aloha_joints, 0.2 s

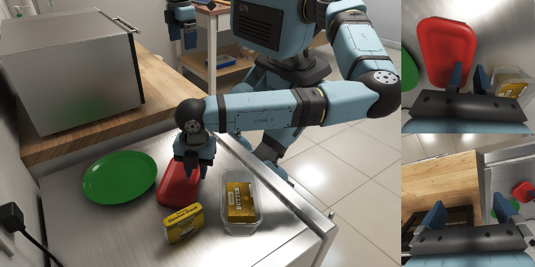R joints 97 7 -84 93 -82 96 -93, 505 81 1117, 0 0 -100, 0 100 0, 94. L joints 69 51 -74 82 80 -89 74, 660 416 899, -4 -4 -100, -71 70 0, 26. Torso joints 272. Camera 886 834 1376, -40 -69 -60, -85 52 -3
[1.202, 0.898, -1.290, 1.438, 1.404, -1.548, 1.300, 0.28, 1.698, 0.119, -1.467, 1.627, -1.438, 1.681, -1.619, 1.00, 0.272]

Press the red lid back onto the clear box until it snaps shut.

[1.189, 0.895, -1.311, 1.429, 1.403, -1.514, 1.294, 0.28, 1.697, 0.119, -1.468, 1.629, -1.439, 1.680, -1.618, 1.00, 0.273]
